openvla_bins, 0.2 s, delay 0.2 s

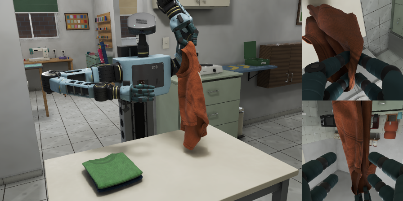R 0 -32 1082, 100 2 -9, 9 -28 96, 44, tips 19 -30 131, 19 30 131, -19 30 131, -19 -30 131. L 167 -235 1043, 48 88 1, 88 -48 1, 0, tips 17 8 132, 19 -7 133, -19 -6 133, -19 9 133. Base. Camera 548, -4 -96 -27

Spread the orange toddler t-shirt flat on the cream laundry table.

145 126 132 128 135 128 95 128 126 129 128 131 129 128 131 129 128 125 129 128 128 128 128 128 128 0 128 128 128 128 128 128 128 128 128 128 128 128 128 128 128
